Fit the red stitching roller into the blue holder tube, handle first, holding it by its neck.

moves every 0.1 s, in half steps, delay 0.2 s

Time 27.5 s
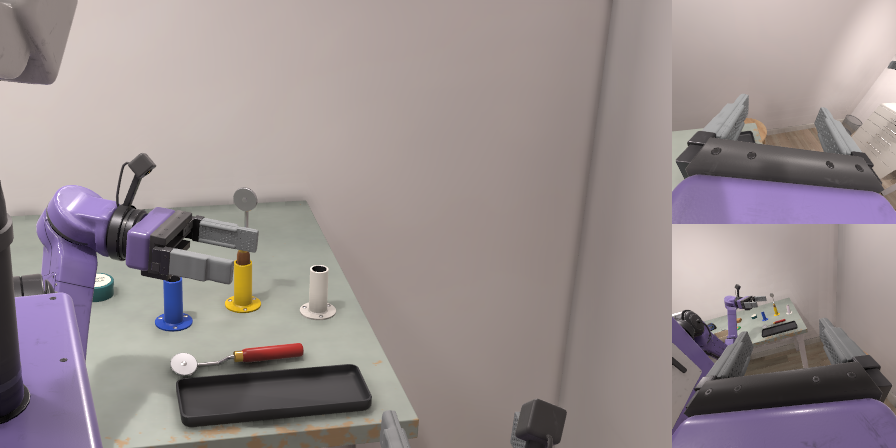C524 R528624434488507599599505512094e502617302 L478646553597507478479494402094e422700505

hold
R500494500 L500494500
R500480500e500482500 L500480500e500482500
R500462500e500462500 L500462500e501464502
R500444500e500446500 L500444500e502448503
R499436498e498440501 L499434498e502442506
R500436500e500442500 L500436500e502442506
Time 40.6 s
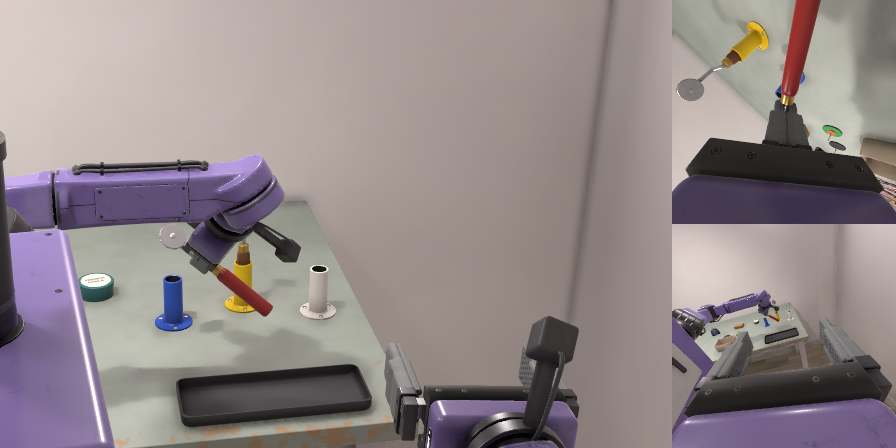C524 R528609434488507599599505512094e502602302 L458669599467572561448540425005e395630544

L481462531527536530500e466534470
L480464530527534530500e464536467
L481466531528534532500e463540463
L481468531528534532500e461544457
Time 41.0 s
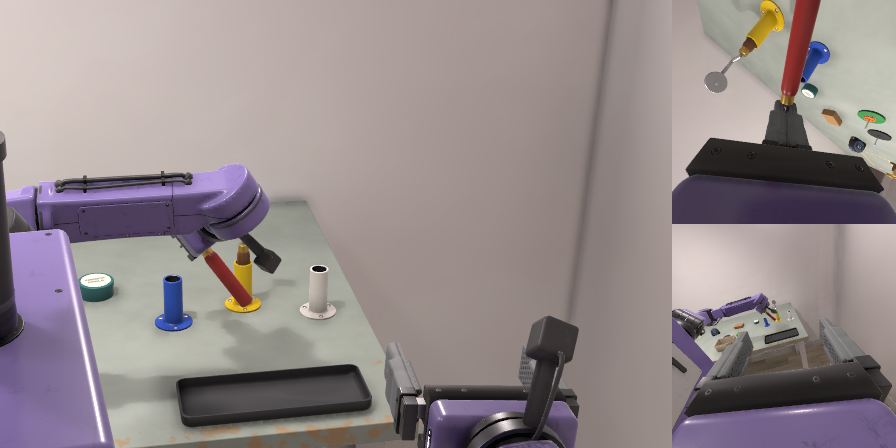C524 R528609434488507599599505512094e502602302 L455663605470557577428540443005e390634541

L481468531528536532500e460544452
L481470528527536530500e461546447
L481472528527536530500e464552440
L483474527527536530500e466552436
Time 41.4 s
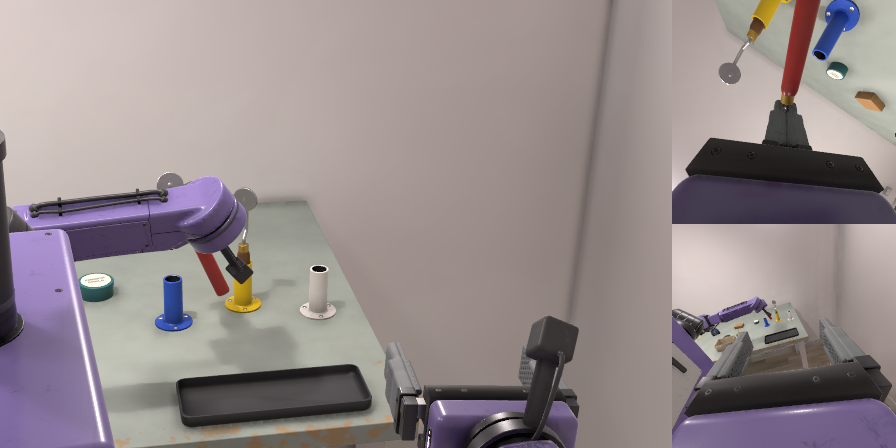C524 R528609434488507599599505512094e502602302 L452658610478540589413533464005e385640534

L484478526527536530500e471556432
L484482526528536529500e473550433
L486486525528534529500e478550432
L485490523527532527500e480536438
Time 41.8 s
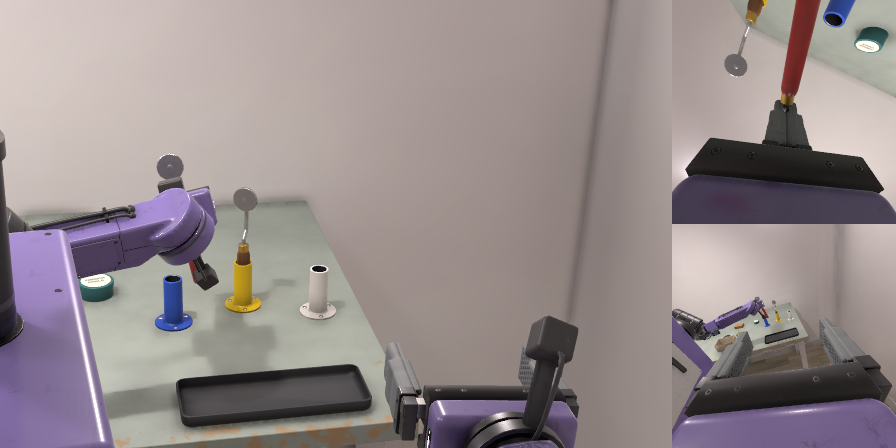C524 R528609434488507599599505512094e502602302 L449654614491524597403521486005e379648525

L488496521524530527500e485532445
L489500515518524521500e490526455
L493504510513518515500e495524466
Le499516478
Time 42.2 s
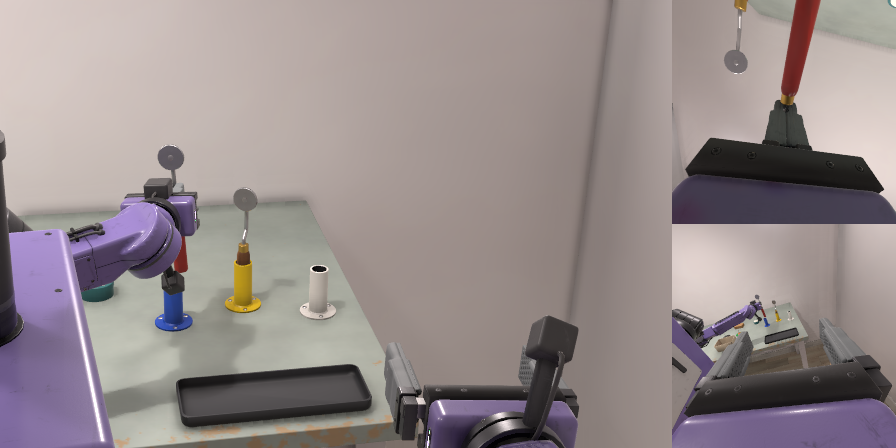C524 R528609434488507599599505512094e502602302 L447652618506509599400507506005e376655515

hold
hold
L500500500500502500500
L500500500
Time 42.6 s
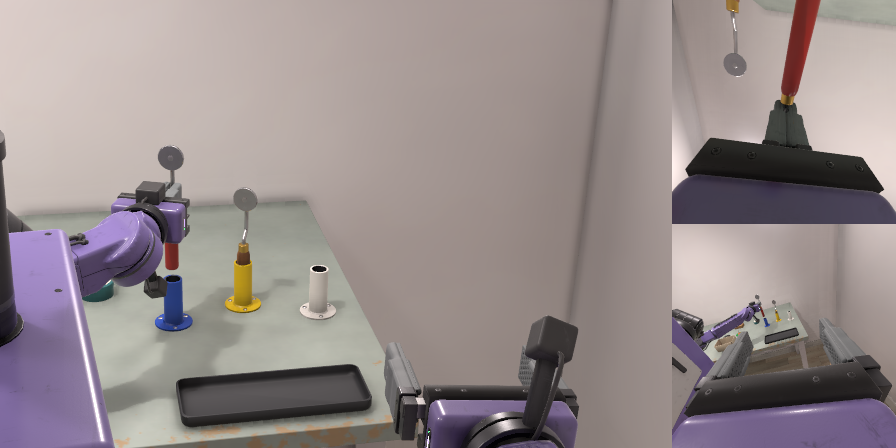C524 R528609434488507599599505512094e502602302 L446653620513504599401499513005e375658511

hold
hold
hold
hold
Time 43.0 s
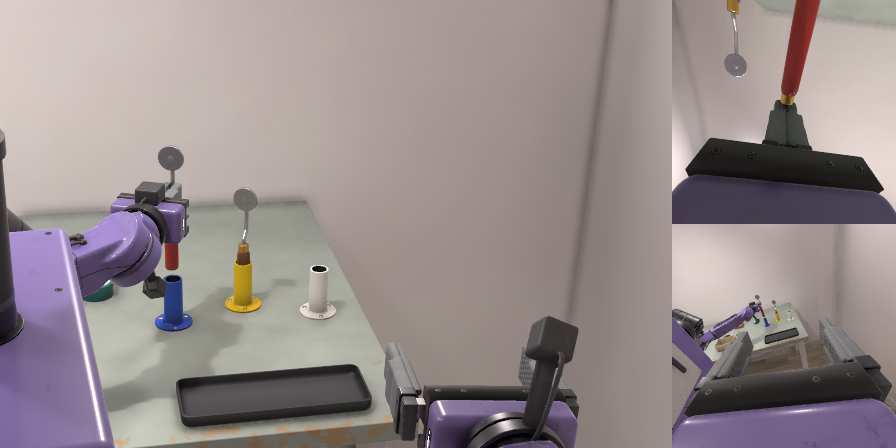C524 R528609434488507599599505512094e502602302 L446653620514504599401499514005e375658511

L500510500
L500520500
L500524500
L500522500
L499518498
L500518497
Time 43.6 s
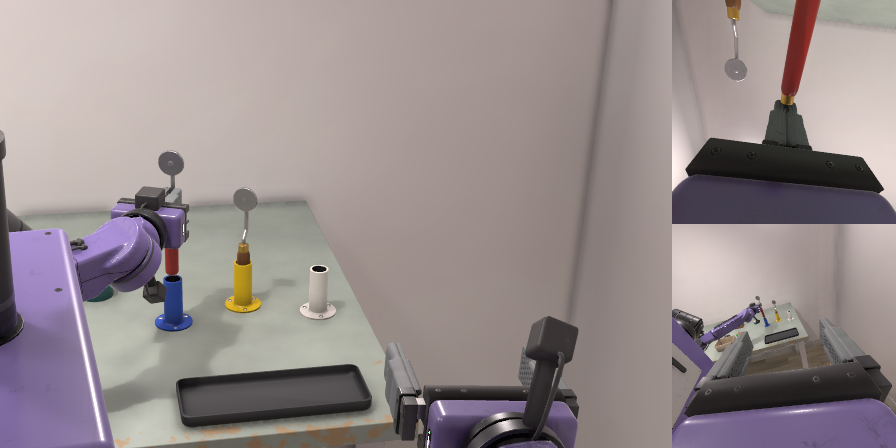C524 R528609434488507599599505512094e502602302 L446655620514504599401499514005e376659510

L499522498
L500528500
L500536500
L500542500
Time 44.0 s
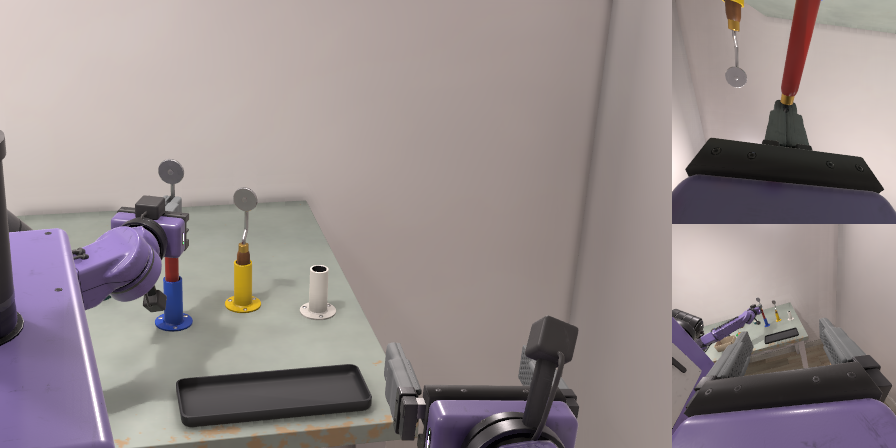C524 R528609434488507599599505512094e502602302 L446658619514504599401499514005e376660509

L500546500
L500546500
L500544500
L499540498
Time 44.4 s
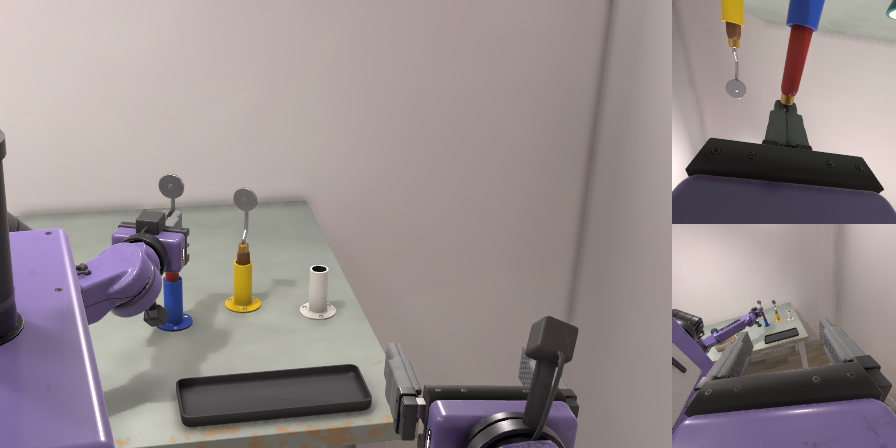C524 R528609434488507599599505512094e502602302 L446664620514504599401500514005e378663507

L499534498
L500526500
L500522500
L500516500
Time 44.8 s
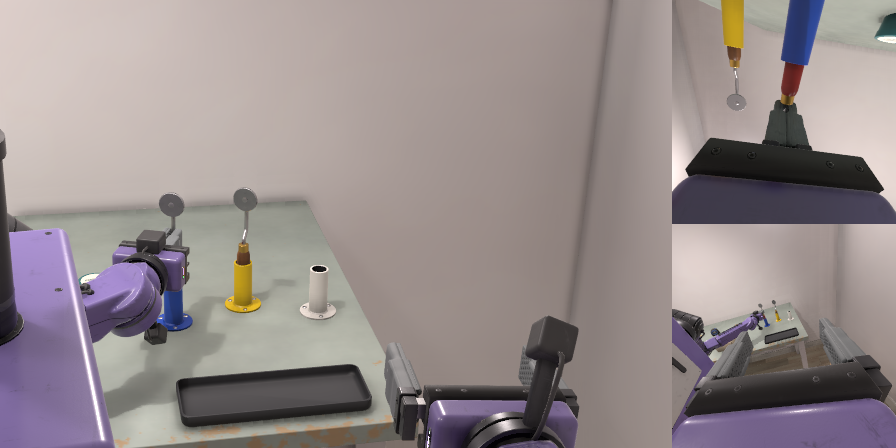C524 R528609434488507599599505512094e502602302 L446671620514504599401500514005e380667505

L500510500
hold
hold
hold
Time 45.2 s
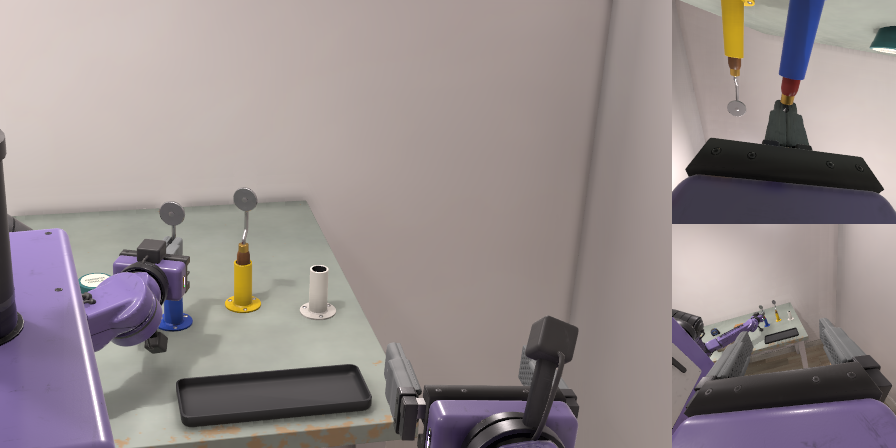C524 R528609434488507599599505512094e502602302 L446674620514504599401499514005e381668504

L499500498500498500527
hold
hold
hold
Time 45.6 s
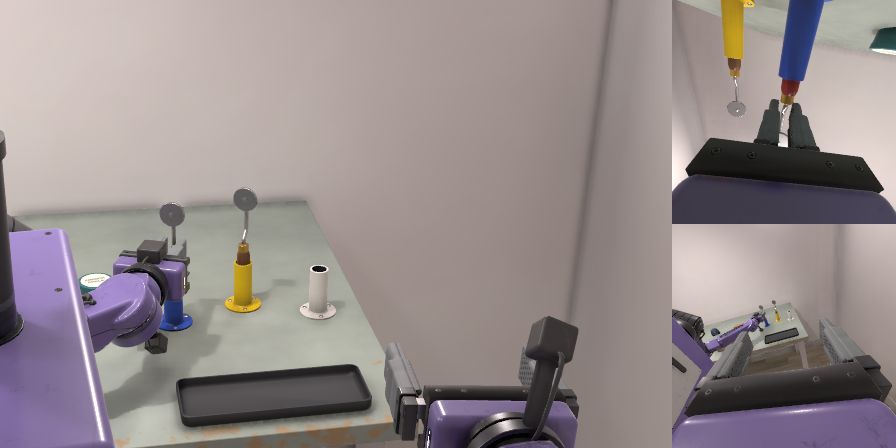C524 R528609434488507599599505512094e502602302 L446674620514504599401500514031e381668504

L500500497500500500540
L499498486500500500540e491498491
L497498468500500500532e485498479
L492496441e476498456
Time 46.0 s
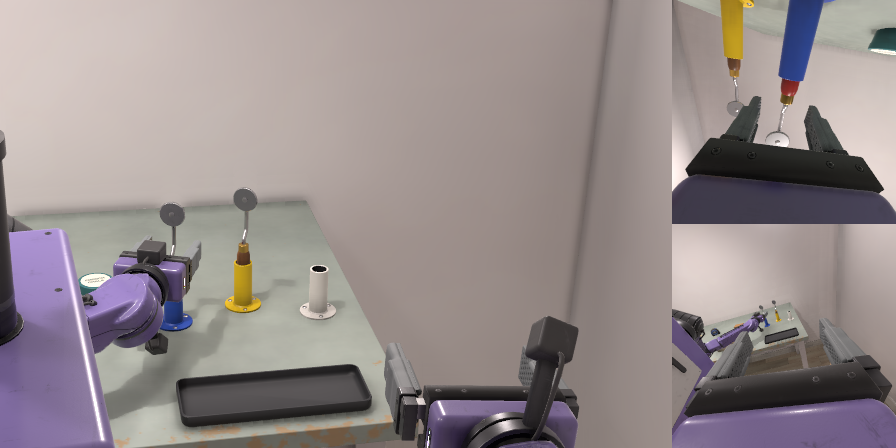C524 R528609434488507599599505512094e502602302 L446674619513504599401500513072e381668504

L488496415e471498432
L485496395e470500408
L484494386e487512383
L486496402e499514390
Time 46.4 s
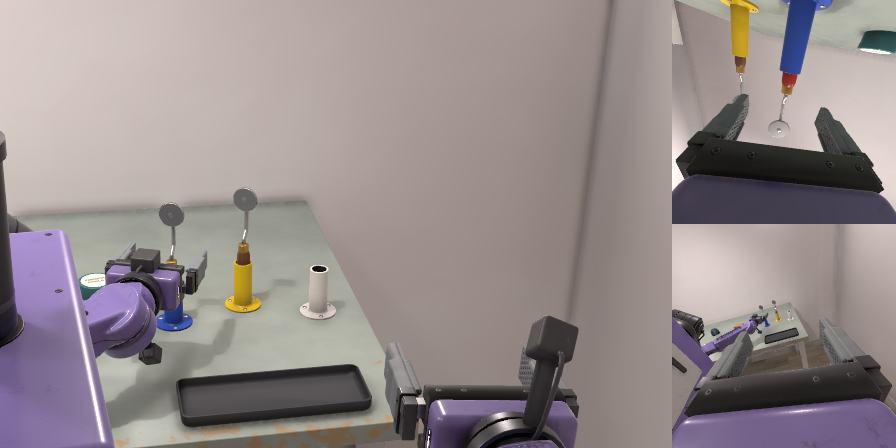C524 R528609434488507599599505512094e502602302 L445674610514505599401499514094e378668498

L490496428e511518406
L495498459
hold
hold
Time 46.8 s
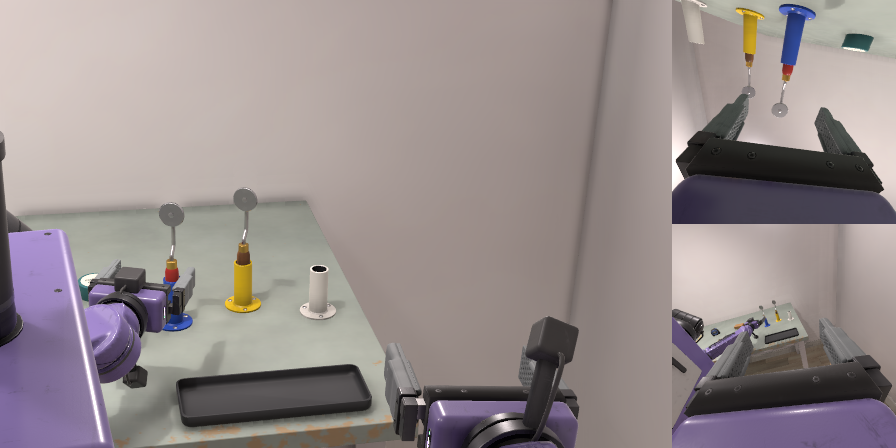C524 R528609434488507599599505512094e502602302 L443673595514505599401499514094e376669482

hold
hold
hold
hold
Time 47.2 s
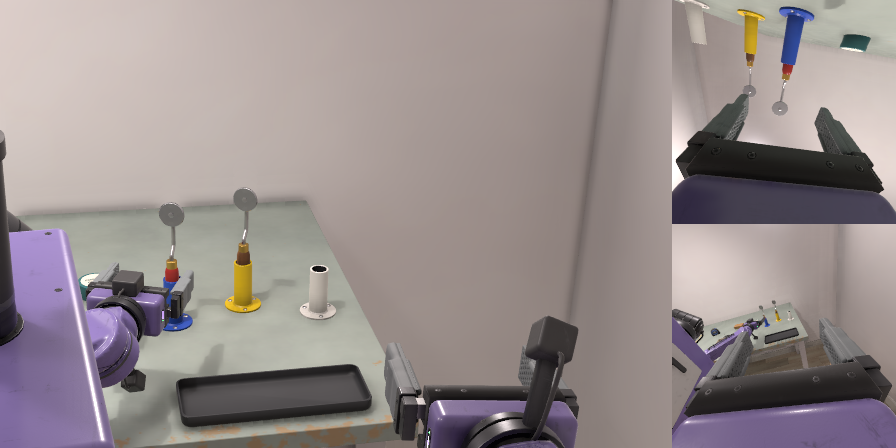C524 R528609434488507599599505512094e502602302 L443673594513505599401500514094e377670478

hold
hold
hold
hold
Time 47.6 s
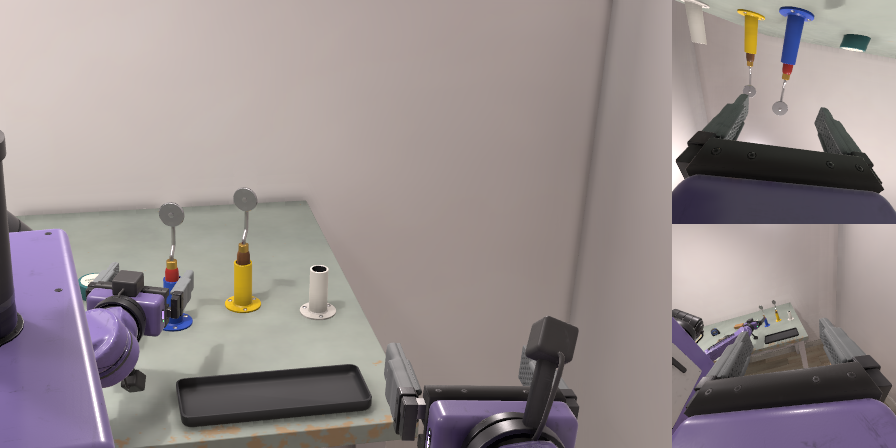C524 R528609434488507599599505512094e502602302 L443673594513504599401500514094e377670478

hold
hold
hold
hold
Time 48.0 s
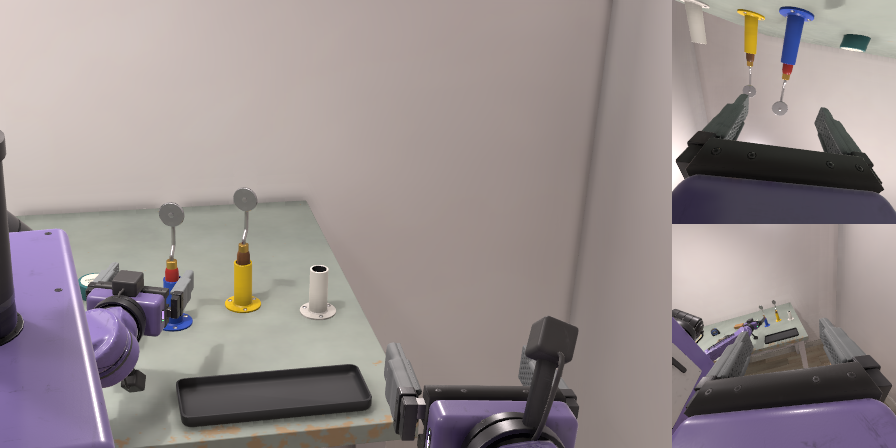C524 R528609434488507599599505512094e502602302 L443673594513504599401500513094e377670478

done
